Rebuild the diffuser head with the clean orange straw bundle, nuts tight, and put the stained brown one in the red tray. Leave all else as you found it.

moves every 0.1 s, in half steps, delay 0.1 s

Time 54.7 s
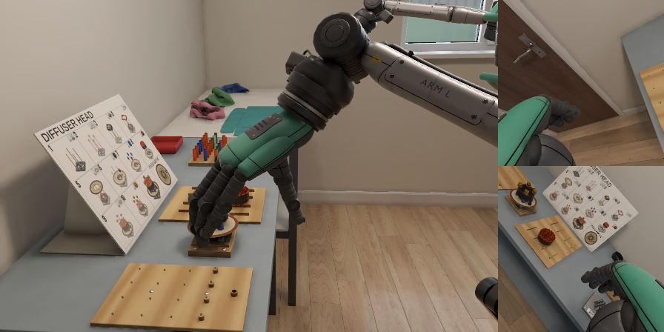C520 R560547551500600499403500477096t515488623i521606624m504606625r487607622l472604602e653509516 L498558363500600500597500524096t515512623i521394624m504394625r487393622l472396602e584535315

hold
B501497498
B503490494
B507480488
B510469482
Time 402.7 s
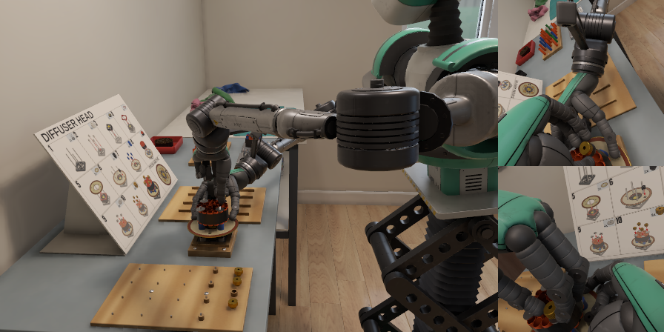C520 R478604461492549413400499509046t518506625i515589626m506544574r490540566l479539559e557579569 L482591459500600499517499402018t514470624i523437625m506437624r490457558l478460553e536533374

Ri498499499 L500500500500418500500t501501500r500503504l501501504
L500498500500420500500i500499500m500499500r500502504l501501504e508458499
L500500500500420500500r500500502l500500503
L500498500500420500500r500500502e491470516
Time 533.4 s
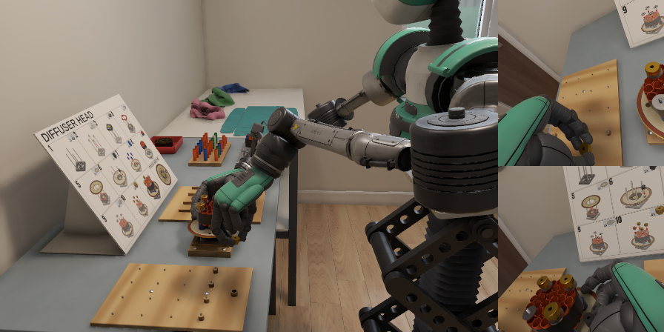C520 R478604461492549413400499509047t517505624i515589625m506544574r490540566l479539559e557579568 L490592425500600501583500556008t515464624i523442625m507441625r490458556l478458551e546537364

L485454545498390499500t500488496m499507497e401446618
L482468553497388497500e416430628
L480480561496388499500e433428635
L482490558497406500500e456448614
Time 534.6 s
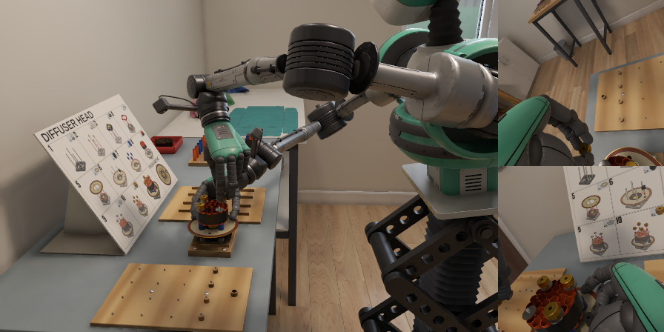C520 R478604461491549413400499509047t518504624i515589625m506544574r490540566l479539559e557579568 L483584447501600500455501589007t515464624i524443625m506441625r490457556l478458551e525511414

Rt499501500 L491510514502476501500e511468562
hold
hold
L501500498500500500500
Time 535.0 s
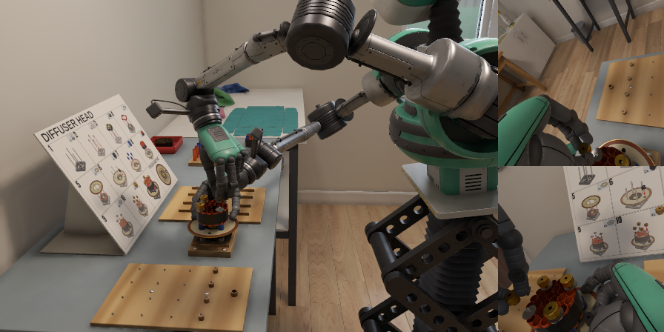C520 R478604461492549413400499509046t518505624i515589626m506544574r490540566l479539559e557579568 L482586450500600500442500582007t515464624i524443625m506441625r490457556l478458551e526507422

hold
hold
L499508502
L497516503
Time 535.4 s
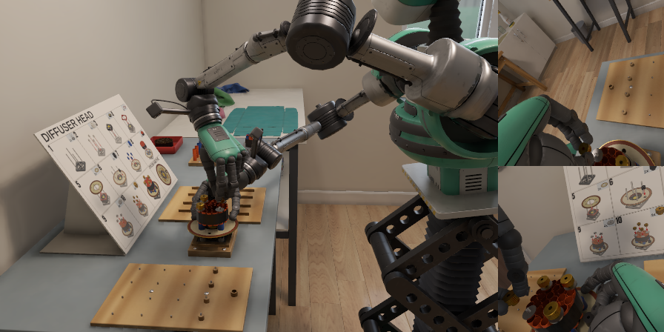C520 R478604461491549413400499509046t518505624i515589626m506544574r490540566l479539559e557579568 L482586450500600500442500582007t515464624i524443625m506441625r490457556l478458551e526507422

L497520503
L499516502
L500514500
L500510500
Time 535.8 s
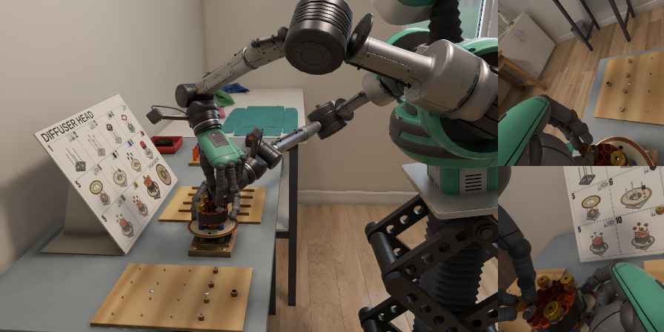C520 R478604461491549413400499509046t518505624i515589626m506544574r490540566l479539559e557579568 L482589450500600500442500582007t515464624i524443625m506441625r490457556l478458551e525510423

L498508499
L498506499
L500506500
Rt499500500
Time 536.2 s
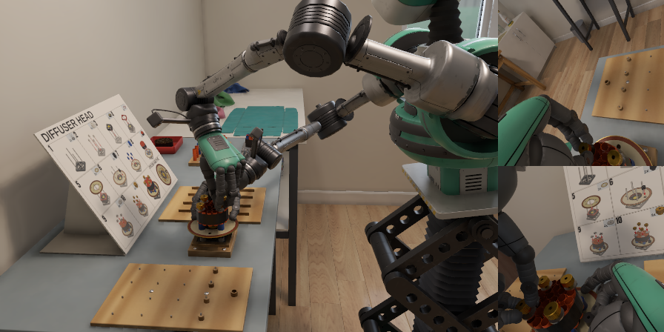C520 R478604461491549413400499509046t518505624i515589626m506544574r490540566l479539559e557579568 L482591450500600500443500582005t515463623i523444625m506443624r490457556l478458551e525510423

hold
hold
Ri497499499 L501502498501550498500e498502472
L501500498501598498500e501498443
L501498498500622500500
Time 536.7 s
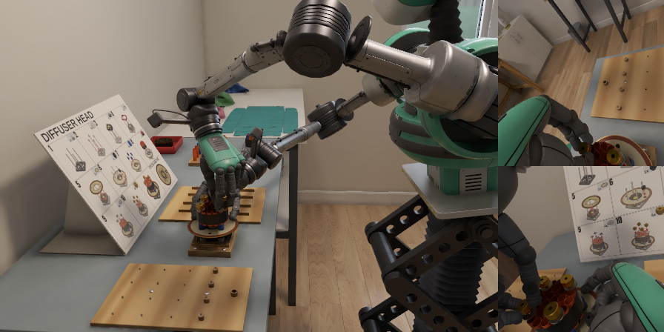C520 R478604461492549413400499509046t518505624i515589625m506544574r490540566l479539559e557580568 L482591450501600500462500592007t515465624i524443625m506443624r490457556l478458551e525510417

L501498498500626500500
L501498498500628500500e520478423
Rt499499500 L501498498500626500500
Ri498499500 L500500497500626500500e529508388
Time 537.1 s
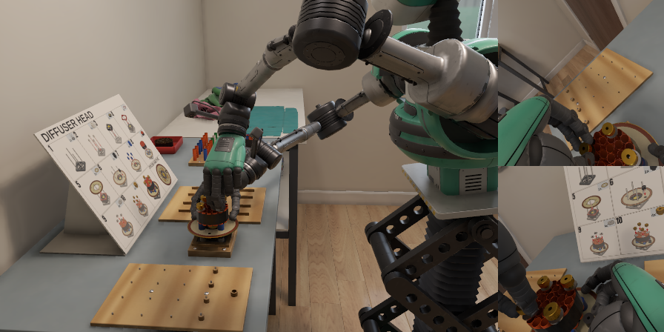C520 R478604461492549413400499509046t517505624i515589625m506544574r490540566l479539559e557580568 L482591450501600500537500593007t516465624i524443625m506443624r490457556l478458551e528506407

Rt498499500 L500500497501626498500
L500498497503626500500e548538368
L500498497503626500500e553560375
Ri499499501 L500498497502616501500
